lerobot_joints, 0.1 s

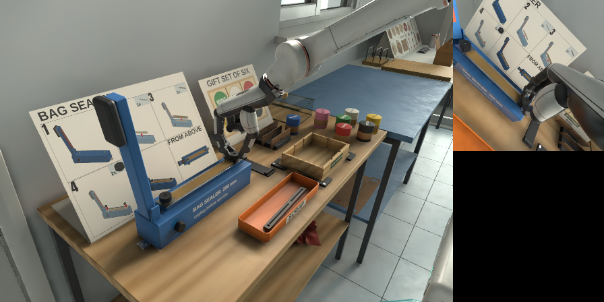R joints -6 17 107 9 22 -25, 686 109 800, 0 1 -100, 97 23 0, 14, tips 18 44 176, 35 79 178, 7 79 177, -14 57 86, -30 57 77. Torso joints 346. Camera 230 710 1222, 55 -68 -49, -77 -63 2
{"j1.pos": -6.3, "j2.pos": 17.4, "j3.pos": 107.2, "j4.pos": 8.8, "j5.pos": 21.9, "j6.pos": -24.5, "grip.pos": 10, "thumb_x.pos": 17.9, "thumb_y.pos": 43.7, "thumb_z.pos": 175.7, "index_x.pos": 34.9, "index_y.pos": 79.5, "index_z.pos": 178.2, "middle_x.pos": 7.5, "middle_y.pos": 78.7, "middle_z.pos": 177.1, "ring_x.pos": -13.6, "ring_y.pos": 57.0, "ring_z.pos": 85.9, "little_x.pos": -29.6, "little_y.pos": 57.2, "little_z.pos": 77.3, "t1.pos": 345.8}

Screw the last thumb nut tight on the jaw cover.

{"j1.pos": -8.5, "j2.pos": 17.1, "j3.pos": 107.5, "j4.pos": -10.6, "j5.pos": 21.5, "j6.pos": 1.5, "grip.pos": 0, "thumb_x.pos": 26.1, "thumb_y.pos": 77.1, "thumb_z.pos": 163.9, "index_x.pos": 30.2, "index_y.pos": 60.5, "index_z.pos": 170.5, "middle_x.pos": 7.2, "middle_y.pos": 63.5, "middle_z.pos": 169.1, "ring_x.pos": -14.1, "ring_y.pos": 58.1, "ring_z.pos": 81.8, "little_x.pos": -29.7, "little_y.pos": 58.2, "little_z.pos": 74.3, "t1.pos": 345.8}
